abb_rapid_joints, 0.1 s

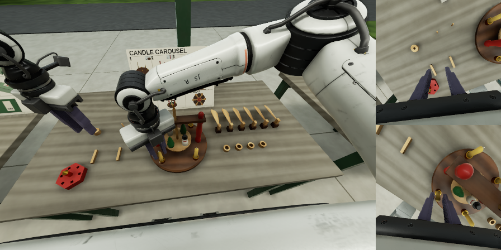R joints 104 -1 -104 97 -78 74 64, 352 74 94, 0 0 -100, 50 -86 0, 24. L joints 112 63 -108 107 -80 89 28, 435 320 153, 0 0 -100, -26 -97 0, 41. Torso joints 298. Base. Head -6 52. Camera 146 -8 500, 62 -6 -78, -10 -100 0
T_ROB_R: MoveAbsJ [103.6,-0.7,-104.4,96.8,-78.0,74.1,64.0], vmax, fine, tool0;
T_ROB_R: g_MoveTo 24.5;
T_ROB_L: MoveAbsJ [112.0,62.8,-108.1,106.9,-80.2,88.5,27.5], vmax, fine, tool0;
T_ROB_L: g_MoveTo 41.3;
Set_torso [297.7];
Set_base [0.0,0.0,0.0];
Set_head [-5.6,51.6];

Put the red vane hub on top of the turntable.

T_ROB_R: MoveAbsJ [106.3,0.6,-101.5,97.5,-75.1,76.9,63.4], vmax, fine, tool0;
T_ROB_L: MoveAbsJ [111.7,71.5,-108.1,112.8,-82.8,89.8,11.5], vmax, fine, tool0;
